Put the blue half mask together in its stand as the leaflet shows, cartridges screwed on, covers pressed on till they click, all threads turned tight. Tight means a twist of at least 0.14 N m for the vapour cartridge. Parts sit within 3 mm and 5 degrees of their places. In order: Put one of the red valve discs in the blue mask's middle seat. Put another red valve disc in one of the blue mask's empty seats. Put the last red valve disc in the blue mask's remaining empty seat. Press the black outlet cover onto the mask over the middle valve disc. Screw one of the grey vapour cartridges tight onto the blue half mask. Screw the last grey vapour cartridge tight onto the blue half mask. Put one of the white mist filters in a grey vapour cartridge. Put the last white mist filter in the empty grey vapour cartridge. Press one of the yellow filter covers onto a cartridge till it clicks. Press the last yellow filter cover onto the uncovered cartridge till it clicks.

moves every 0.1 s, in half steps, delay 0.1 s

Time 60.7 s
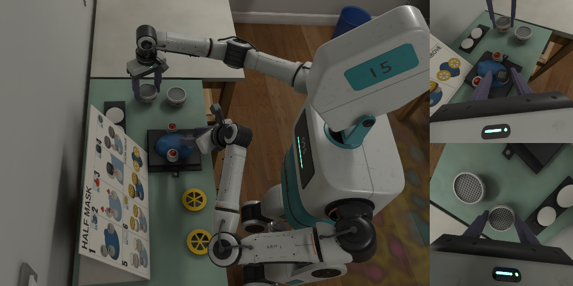C555 R472773489500600500422500438073e546719495 L511759436454574548572500569055e538738334

R522432443500446500500e501482506 L512460426499512498540
R529438423500438500500e501472509 L514476406499516498500
R537448409501434497500e500462507 L515492396496518498500
R541460404501434497500e499456505 L517504395496518498500
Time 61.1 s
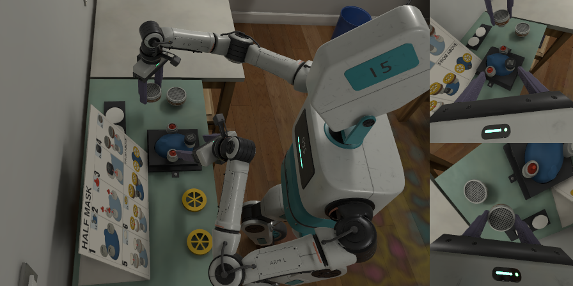C555 R477758475499600501454500411073e546714497 L514752418459575552578500562096e538735320

R540470402499434498500e496452500 L518512397496518498500
R540478399499434498500e491452493 L518518397496520498500
R541484397499436498500e486466480 L517522395496520498500
R540488395499436498500e486472476 L517526395499518498500
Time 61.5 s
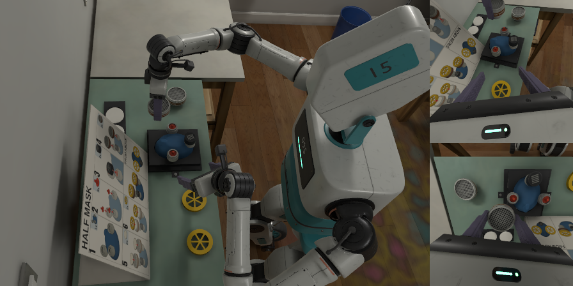C555 R486752453499600501503501400073e545704497 L517754395468577555587501550098e547735295

R541492397497434499500e483472471 L517528399499518498500
R540498399499436498500 L517532399499518498500
R537506409499442498500 L515534400499518498500
R530510422499452498500 L513538404497518499500
